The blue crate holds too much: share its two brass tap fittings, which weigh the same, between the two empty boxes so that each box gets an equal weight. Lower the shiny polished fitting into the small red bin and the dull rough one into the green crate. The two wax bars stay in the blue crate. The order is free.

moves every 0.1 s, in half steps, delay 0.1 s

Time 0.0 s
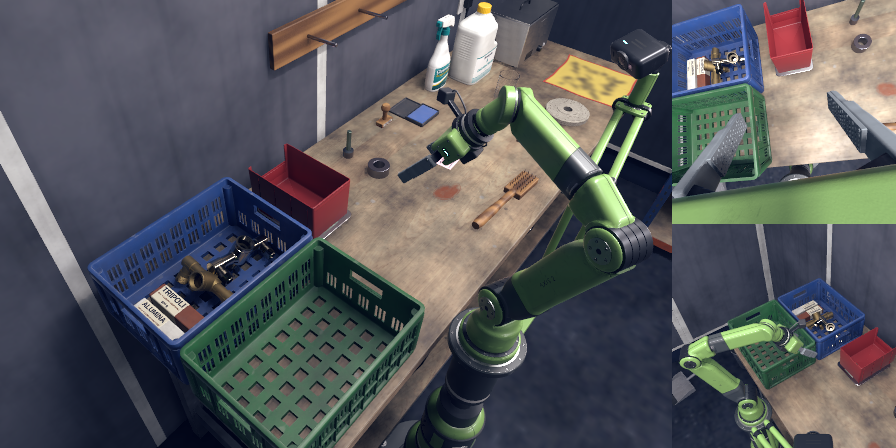C546 R549667455451579535560501580104

hold
R487506501499498498500
R467516499497496495500
R440528498494494492500
R419538498493494490500
R405546498491492487500
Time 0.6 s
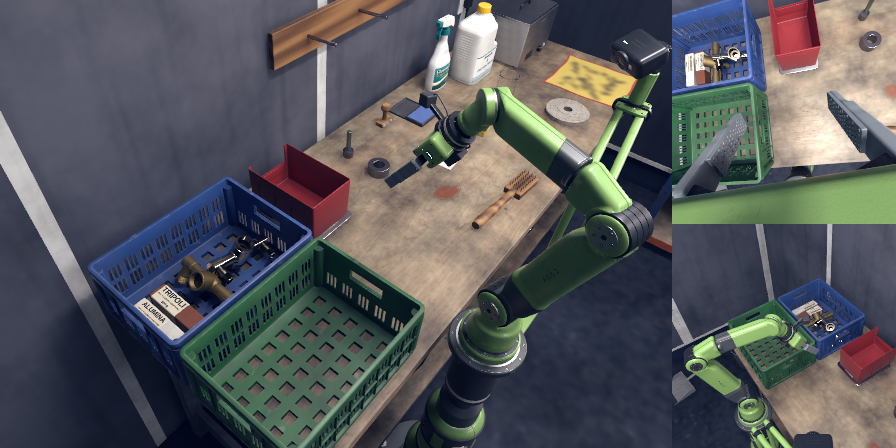C546 R541671455453583532557501582104

R399548497492490485494
R399548497491490487500
R397548498491490489488
R398548501493490490500
R398548501493488490491
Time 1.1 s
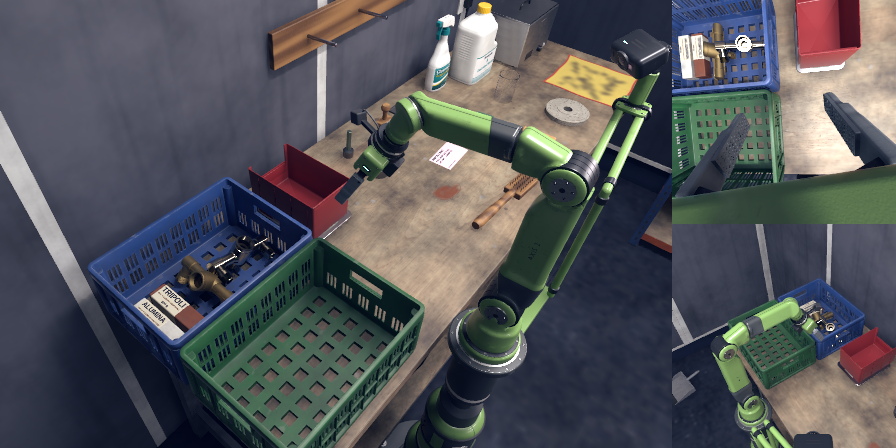C546 R515684455462590521551501586092

R398550501493488490500
R400550501492490492494
R399552503490490493500
R399552505490488493494
R398554507490488493500
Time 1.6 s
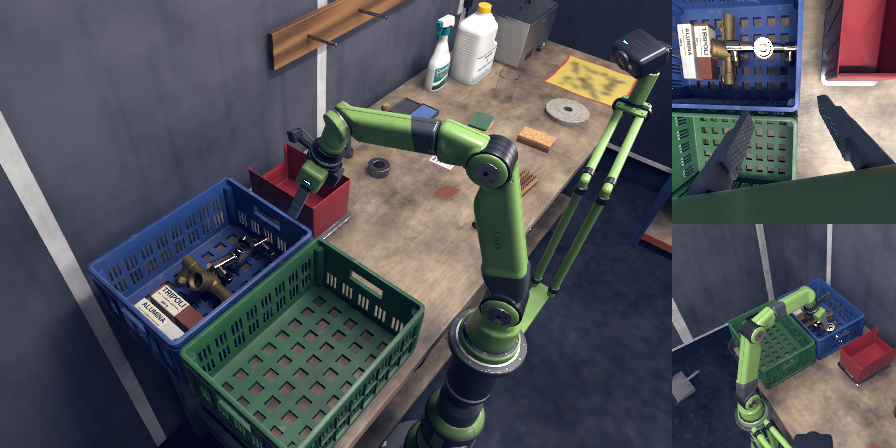C546 R489697455469594511542503591077

R400556509491488493500
R406560515491488493500
R409564520490488491500
R420570526490490493500
R434576527490490493500
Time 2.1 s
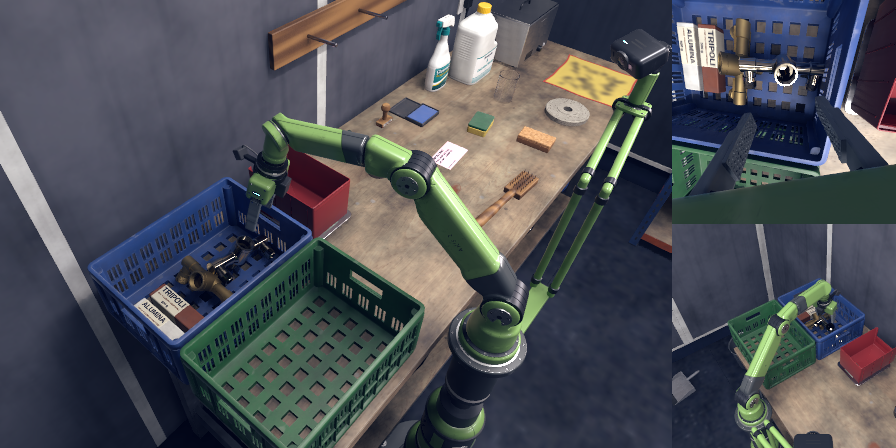C546 R464712458476597500533508594074

R454572523493494496500
R473558513496496499500
R488534505
R495514503500500500500
hold
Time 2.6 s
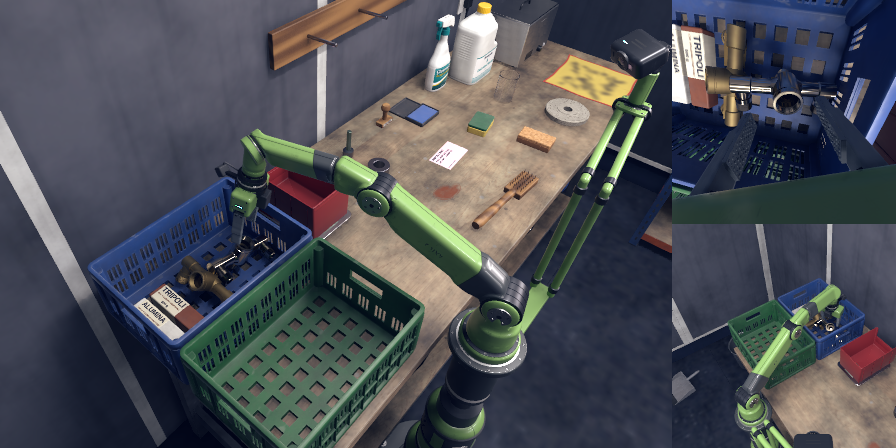C546 R456727462479598495529511595074

hold
hold
R500524500
R498546499
R496558499499500498500
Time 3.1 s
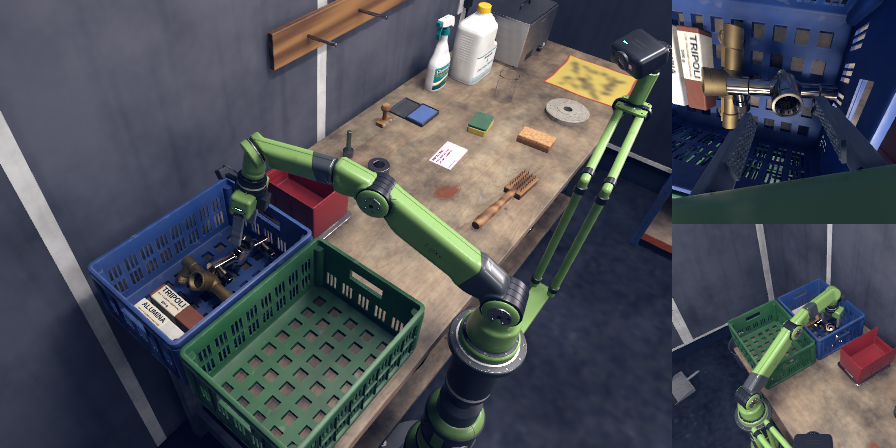C546 R456731462480598495529511595074

R494554498
R496544499
R498530499
R498516499
hold
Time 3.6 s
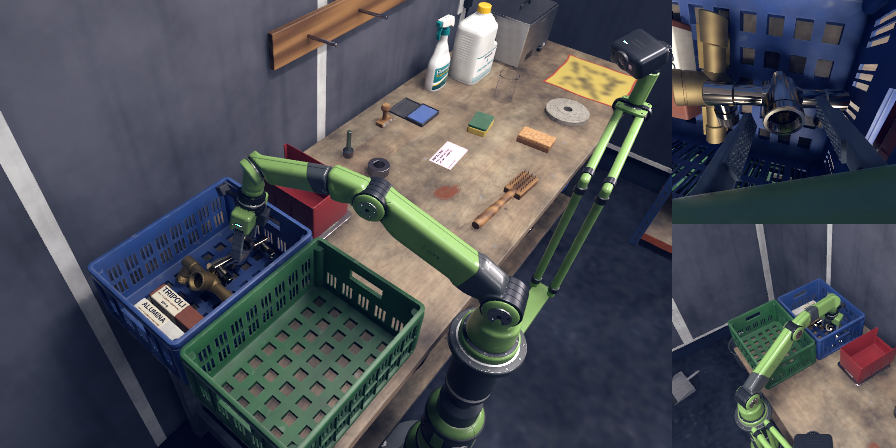C546 R455741462481598494529512595074

hold
R500500500500500500460
R500500500500500500460
R500500500500500500460
R500500500500500500460
R500500500500500500460
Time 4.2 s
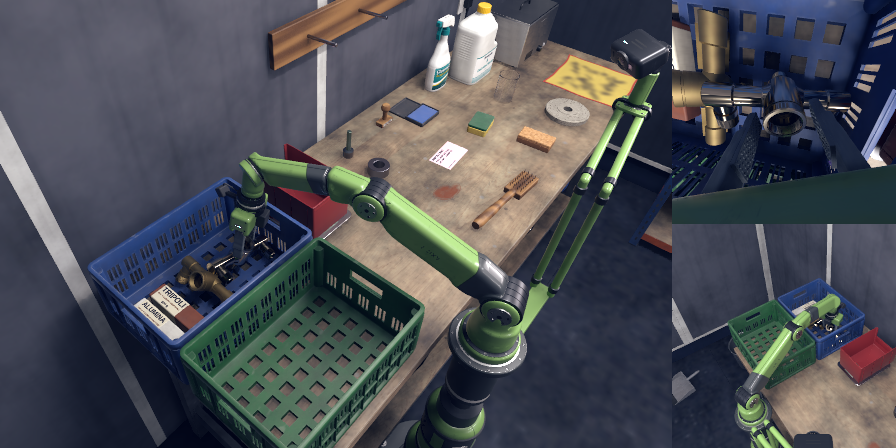C546 R455741461481598494529511595052

R500500500500500500460
R500500500500502500490
R500500500500502500490
R500500500500500500490
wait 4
R500488500
R499472498502498501500
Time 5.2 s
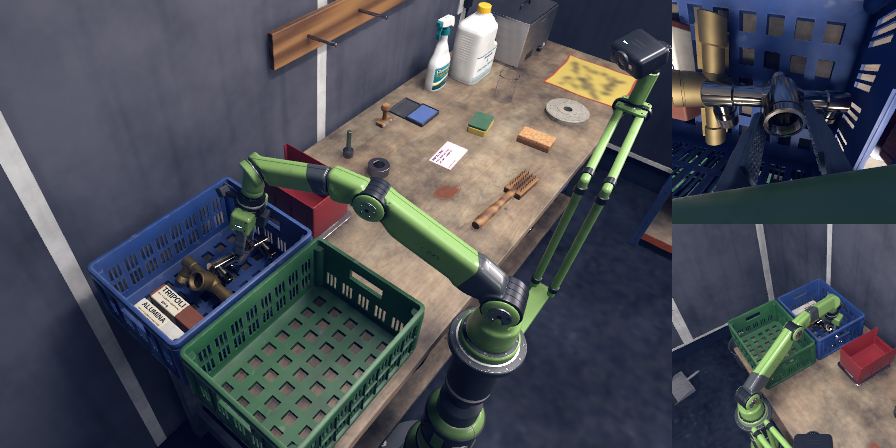C546 R455741461481598494530512595044

R496446491503494503500
R492426483507490506500
R492402477510482507500
R492390469515474506500
R495390472519468507500
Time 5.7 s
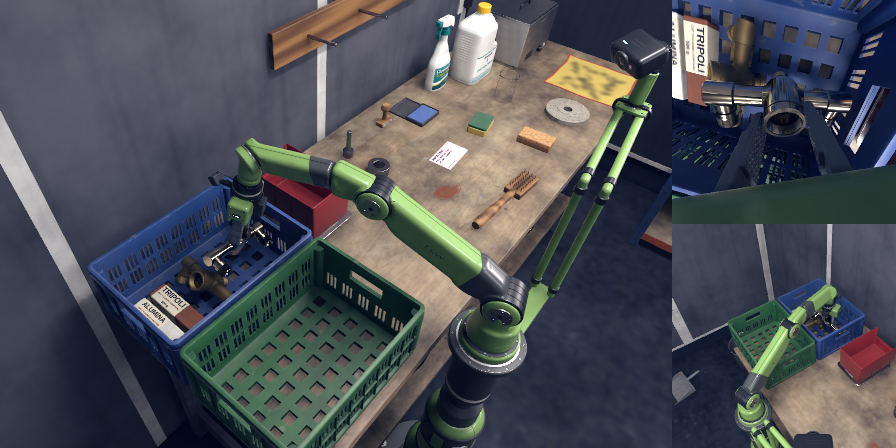C546 R454725457479598498519506598044

R499400481519466507500
R505410495519466507500
R512418510519468505500
R523430529520468503500
R531440544518466503500
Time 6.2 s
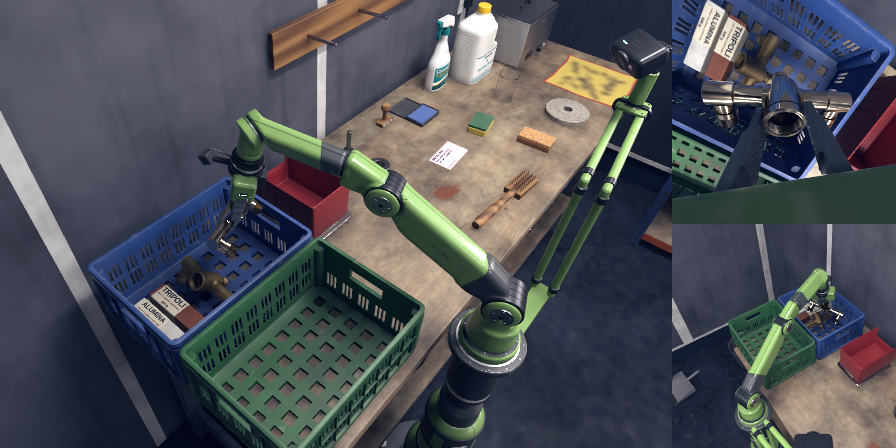C546 R455702456474596508489489599044

R539452563518466501500
R545460577519466499500
R550474591519468497500
R553482600519468497500
R553494602518468497500
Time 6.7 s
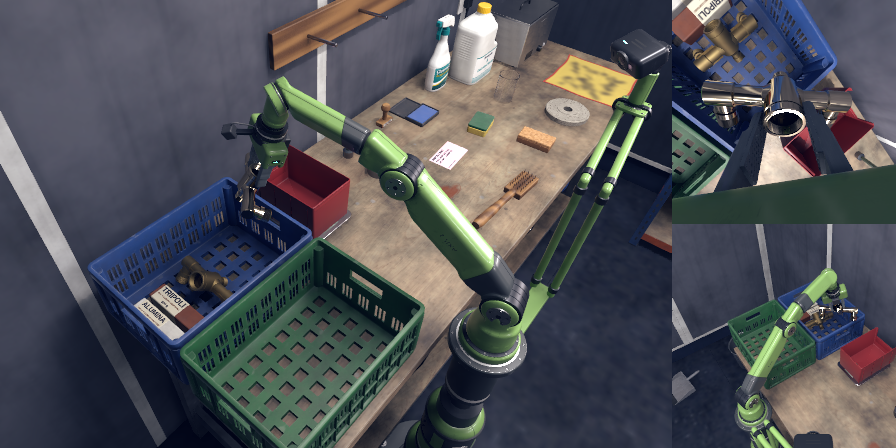C546 R466693475471595515460474588044

R551502601516470496500
R551516601514470496500
R547524600512470495500
R542536588510470494500
R537546577507472496500
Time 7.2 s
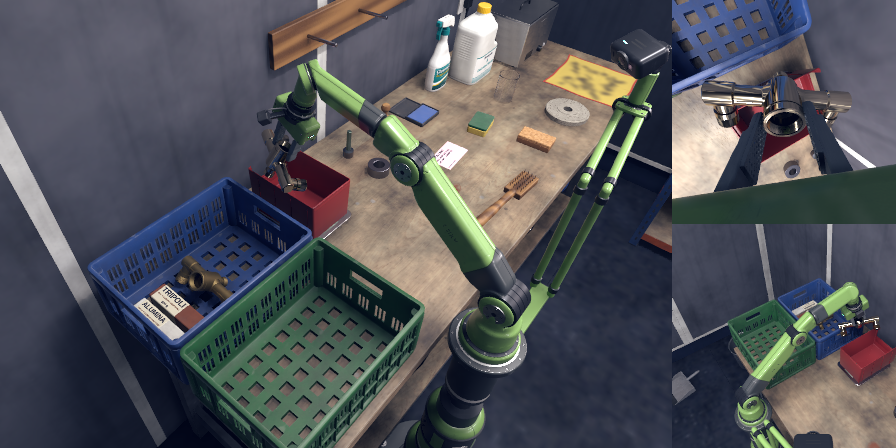C546 R479697501471594518437467570044

R526544555503478497500
R518534534501484498500
R506516514
R503504505502496501500
hold
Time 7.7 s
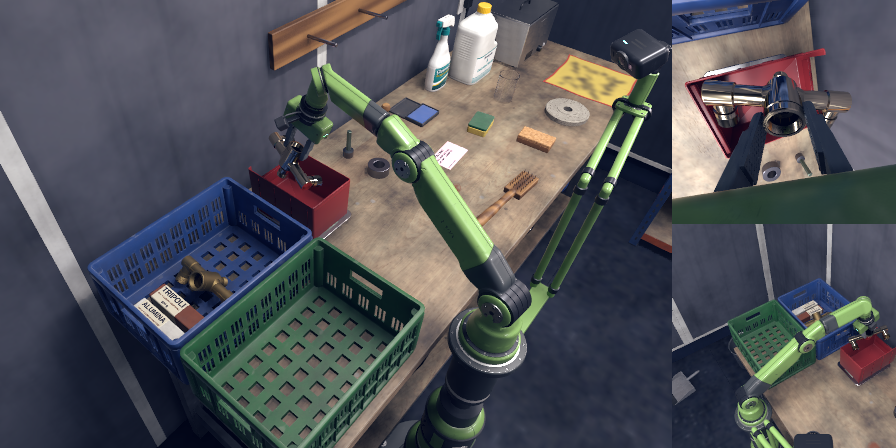C546 R484707511471594516426467558044

hold
hold
R504510507500494500500
R506530514501488498500
R506556516501482496500
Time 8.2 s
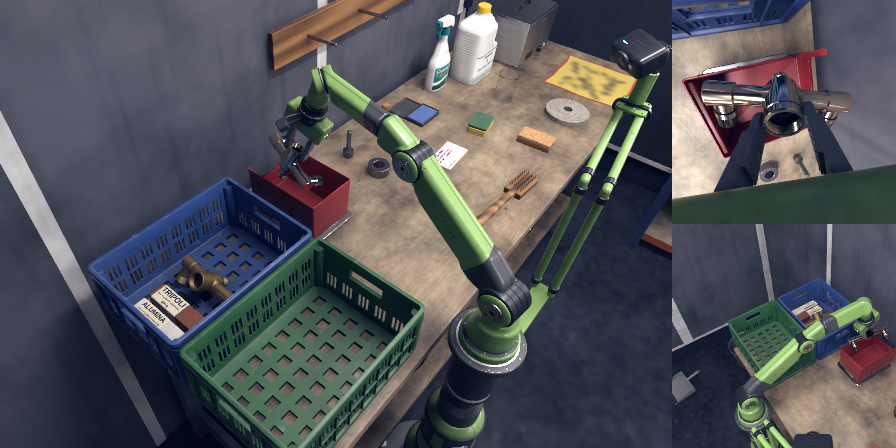C546 R484709512471594515424467555044

R502574509499478498500
R503586503495480496500
R507586498492484498500
R508574494492490498500
R507558491494494498500
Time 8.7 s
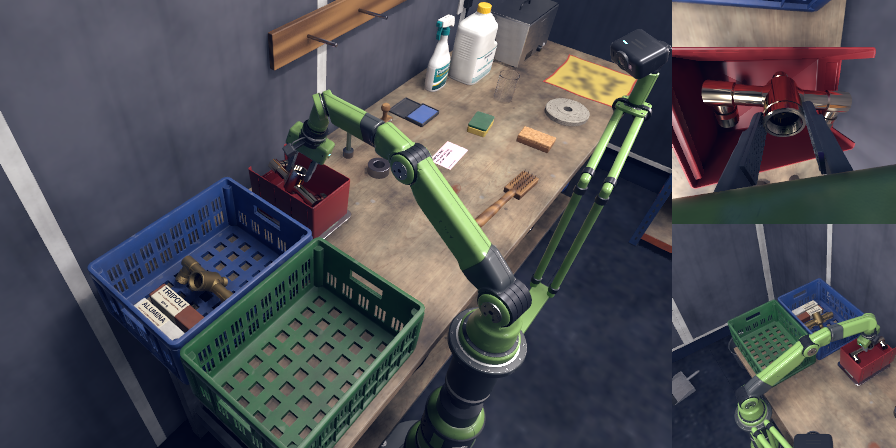C546 R486732513472596506414472543044

R504540493
R503526497498500501507
R504514507499500502500
R507510519
R508510523
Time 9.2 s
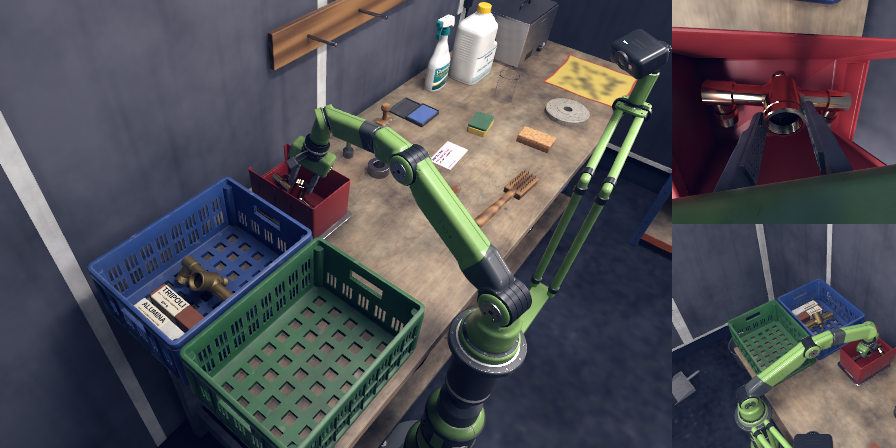C546 R487739514471596505414472542044

R508512523
R508514523
R507514521
R503514511
R501506504
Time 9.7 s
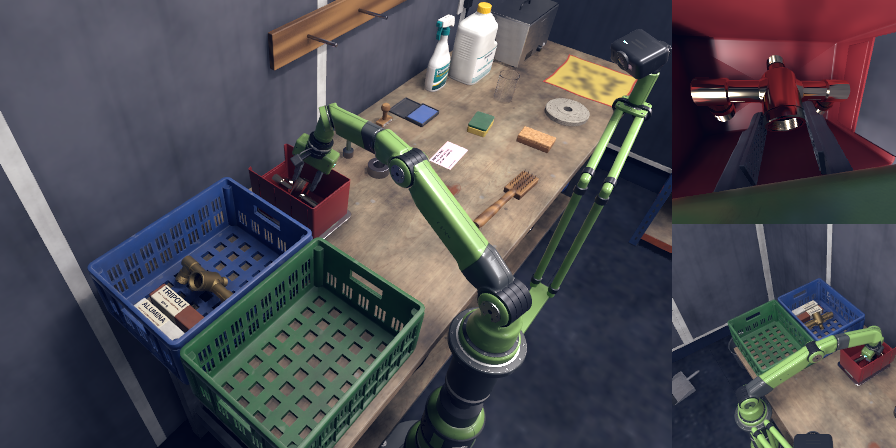C546 R489741519471596505414472542044

R500504500
hold
hold
R499504498501500498514
R498500499501500498522
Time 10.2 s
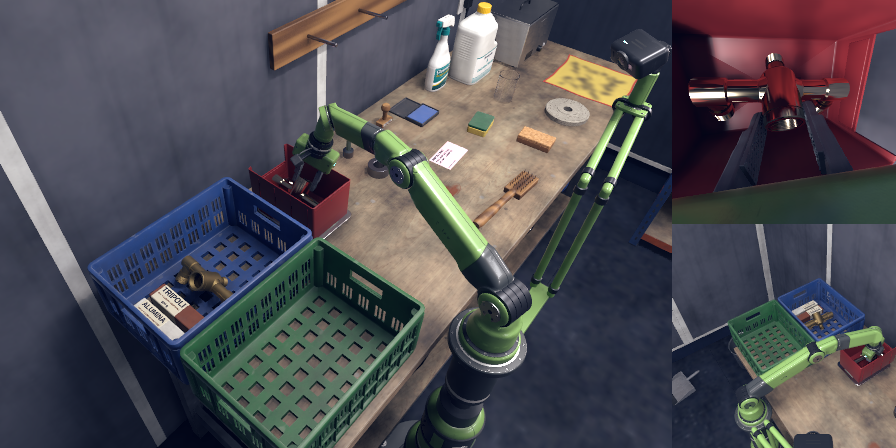C546 R489741520471596505414472543044

hold
R500498500
hold
hold
hold
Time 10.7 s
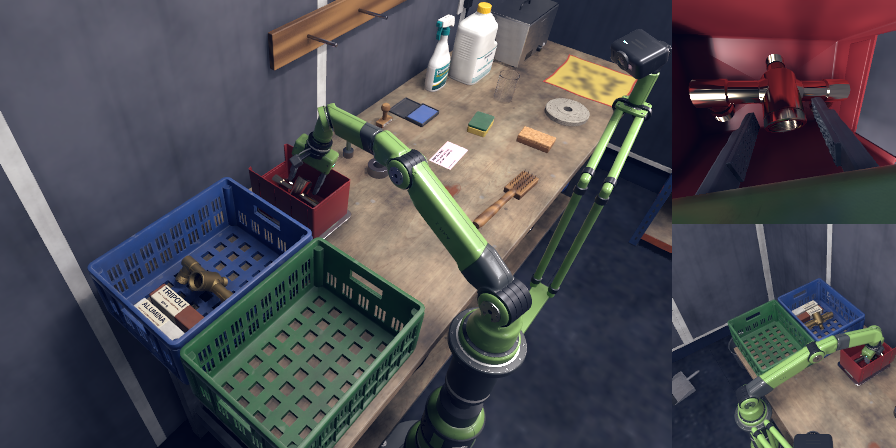C546 R488742520472596505414473543066

R501480496
R499458489498502499500
R495438472499504498500
R493428452497508497500
R488428432495510495500
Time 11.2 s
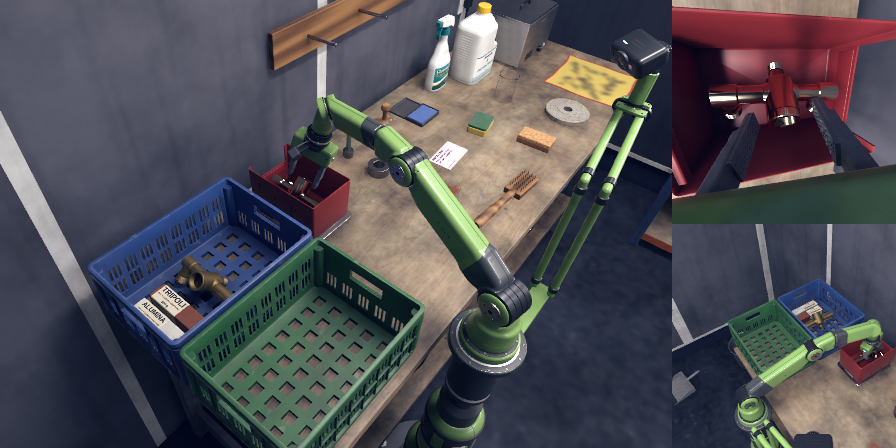C546 R488732515473596505414474544066

R482434422495512495500
R473440418495514495500
R465444416495516495503
R455452417493516494500
R446458419495516496504
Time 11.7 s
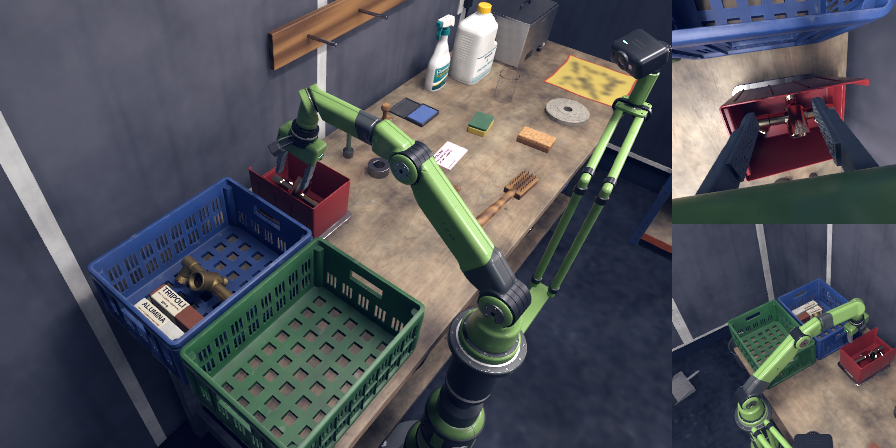C546 R481716495478597504420480556068

R440470419494516498500
R434478415496516501500
R434490415495516503500
R434500415496516505503
R436510416496516505500
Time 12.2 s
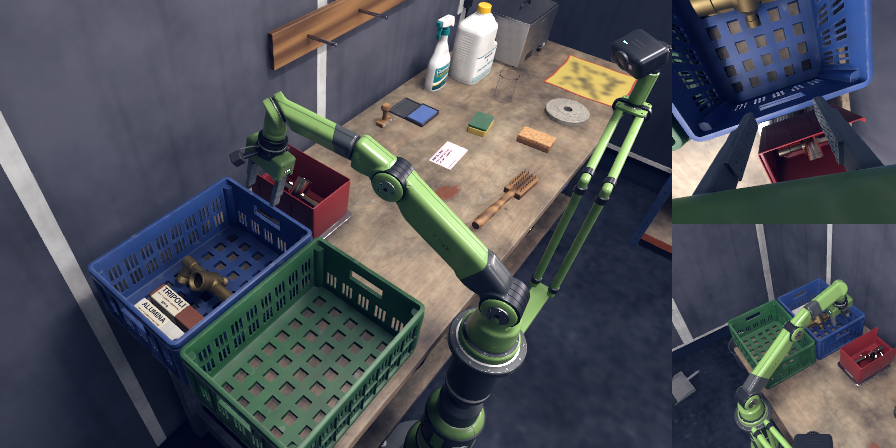C546 R465710474479598503429482568072

R436516416498516508500
R438526416497516510500
R442532417497516510500
R444538418499516510500
R445544420499514510500
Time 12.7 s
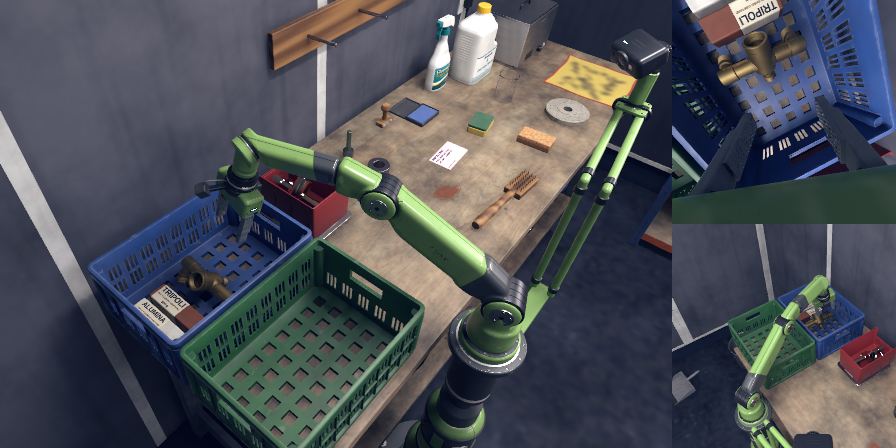C546 R449716452473596505441479578073

R448550427499514510500
R456550442500512508500
R466546459500508506500
R477538479
R488522492
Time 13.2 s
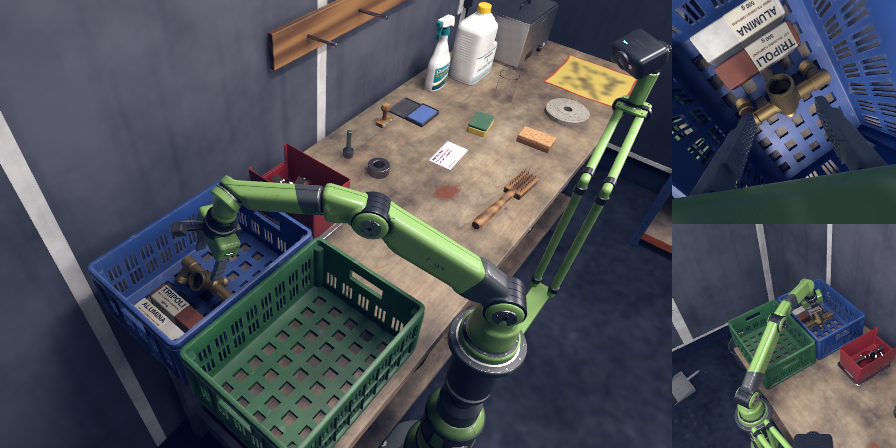C546 R438728437467594508451475583073

R496506499499500502500
hold
R499500502
hold
hold
R496514501
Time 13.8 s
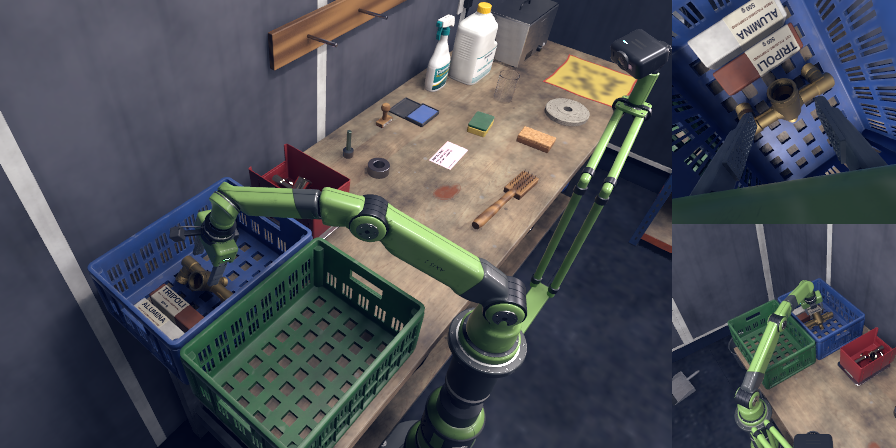C546 R437730436466594508451475583073

R489530501502500501500
R484544504504500499500
R482548503
R484544504
R487534503
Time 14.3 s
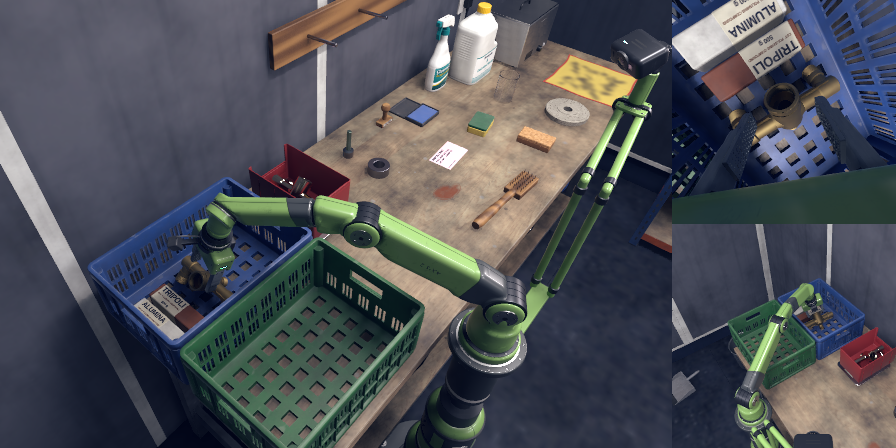C546 R434738437467594510451474583073

R491524504
R493520502
hold
hold
R500500500
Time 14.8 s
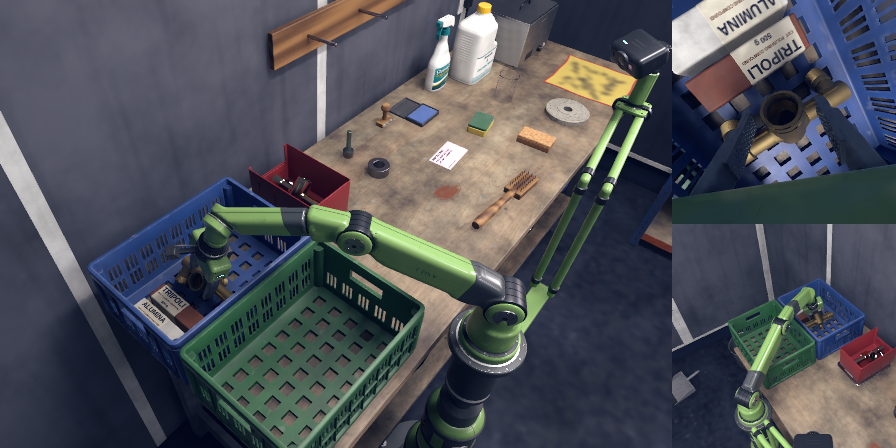C546 R432744438467594510451474583073

R500500500500500500460
R500500500500500500460
R500500500500500500460
R500500500500500500460
R500500500500500500460
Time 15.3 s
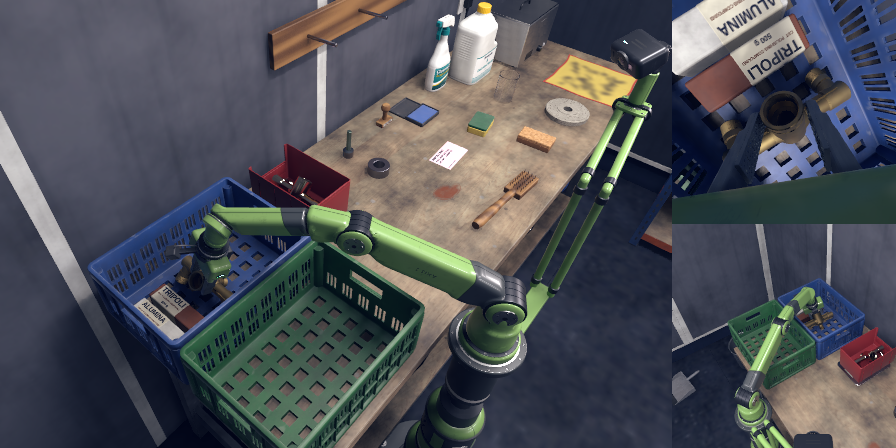C546 R432744438466594510451474583045

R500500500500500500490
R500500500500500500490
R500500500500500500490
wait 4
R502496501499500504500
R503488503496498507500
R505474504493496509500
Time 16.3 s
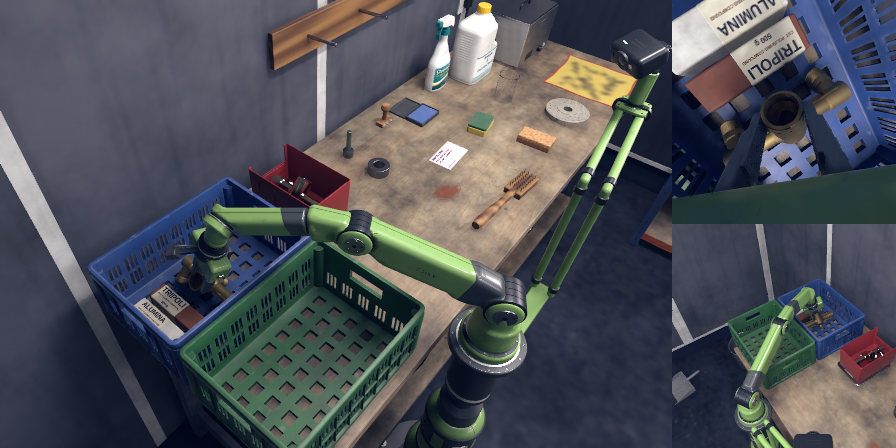C546 R432744438465593509451473583044

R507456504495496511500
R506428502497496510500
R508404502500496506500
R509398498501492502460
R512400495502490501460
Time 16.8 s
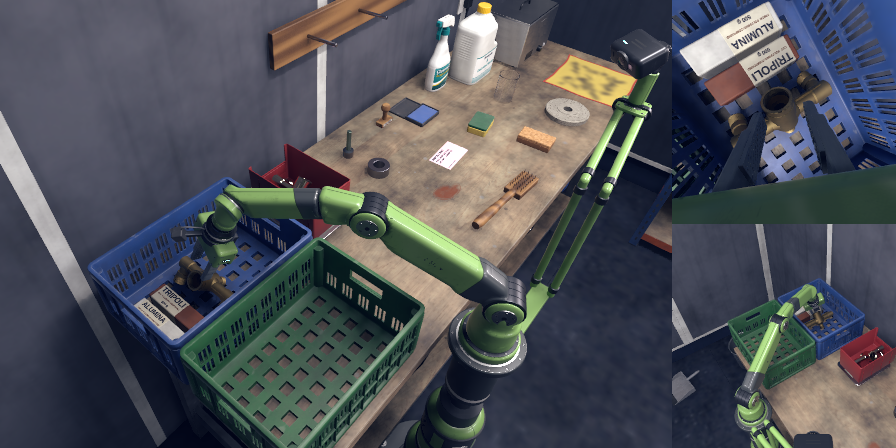C546 R433730438458591505450472582046

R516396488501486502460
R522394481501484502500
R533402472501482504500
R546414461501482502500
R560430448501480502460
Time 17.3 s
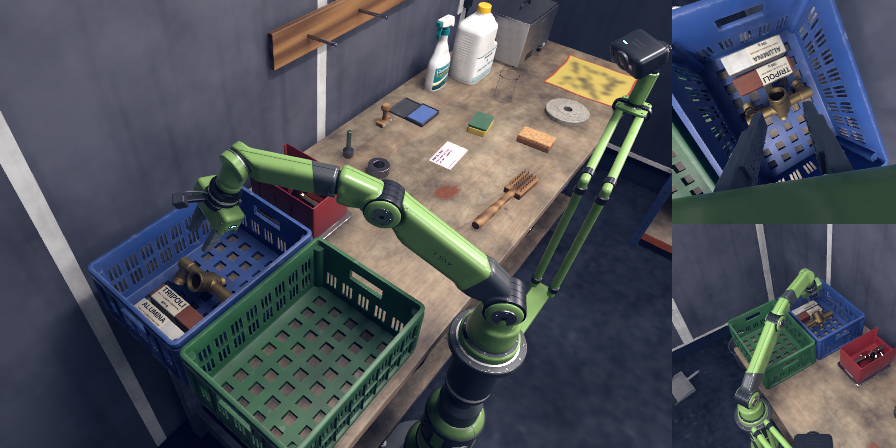C546 R439704434455589501441470575040

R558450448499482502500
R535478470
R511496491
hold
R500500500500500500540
